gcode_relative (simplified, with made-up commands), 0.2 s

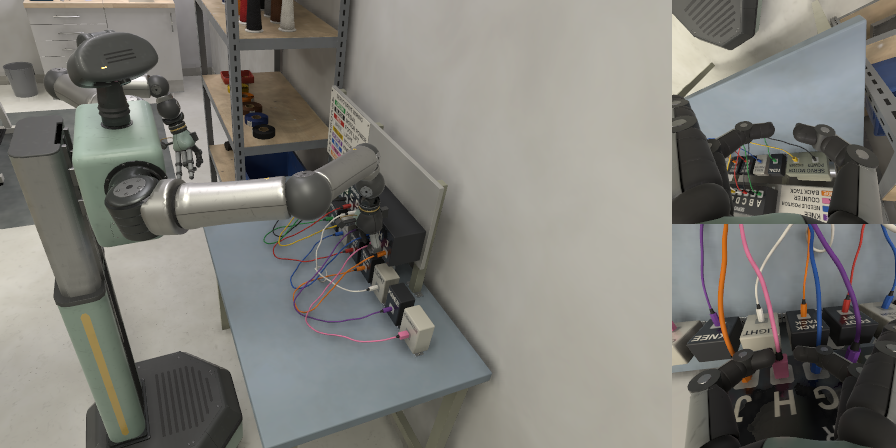R 656 -186 180, 14 8 -99, 1 100 8, 18, tips 0 -18 127, 23 103 129, 0 17 131, -23 101 130. L 266 442 154, 28 -27 -92, 52 85 -9, 18, tips 0 19 129, 23 -101 131, 0 -17 130, -23 -96 135. Base. Camera 98 -1102 1020, 36 73 -59, 92 -39 8

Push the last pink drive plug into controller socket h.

T1 G91 G1 X-0.6 Y0.1 Z0.9 A0.0 B0.0 C0.0 S20.7
T1 M100 (middle) 0.0 -1.2 -0.3
T2 G91 G1 X-0.3 Y0.1 Z0.1
